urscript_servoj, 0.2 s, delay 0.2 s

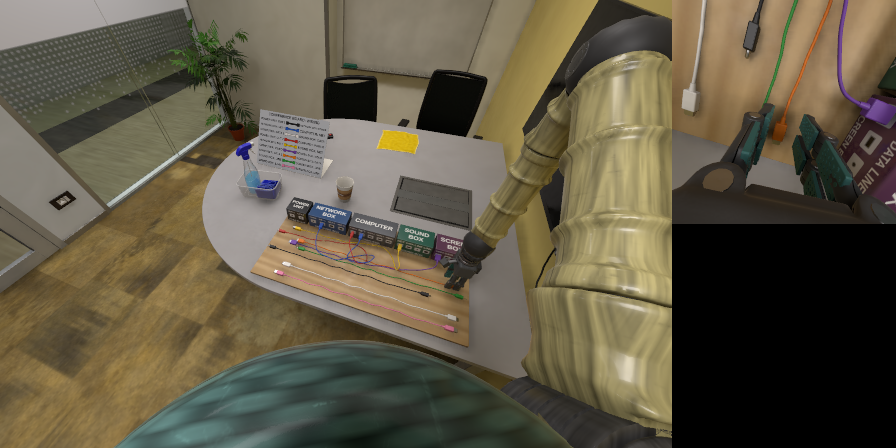R joints 118 30 -15 114 34 1 48, 510 -509 53, 0 -1 -100, 91 -41 0, 36. Torso joints 791. Camera 128 -13 887, 65 -10 -75, -15 -99 0
servoj([2.0568, 0.5244, -0.2556, 1.9938, 0.5896, 0.0149, 0.8298])
rq_move(173)
set_torso([0.791])

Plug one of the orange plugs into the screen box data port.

servoj([2.0440, 0.5422, -0.2484, 1.9888, 0.5832, 0.0267, 0.8234])
rq_move(198)
